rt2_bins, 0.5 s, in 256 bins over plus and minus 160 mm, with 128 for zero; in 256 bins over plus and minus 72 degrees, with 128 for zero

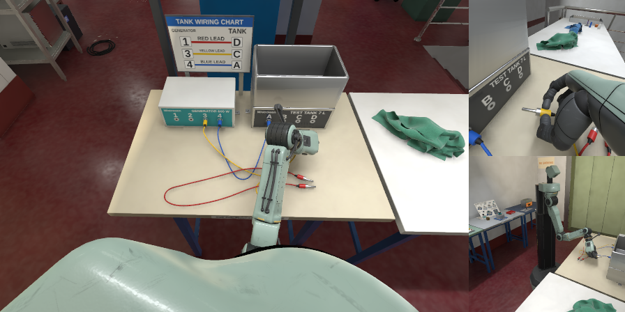R 652 211 60, 31 37 -87, 67 -74 -8, 3, tips 22 37 130, 30 64 132, 8 54 75, -13 52 67. Base. Head 39 55. Camera 86 46 741, 45 37 -81, 63 -78 0

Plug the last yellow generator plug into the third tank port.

0 169 131 114 128 129 119 255 129 128 128 128 128 128 128 128 128 128 128 128 128 128 128 128 128
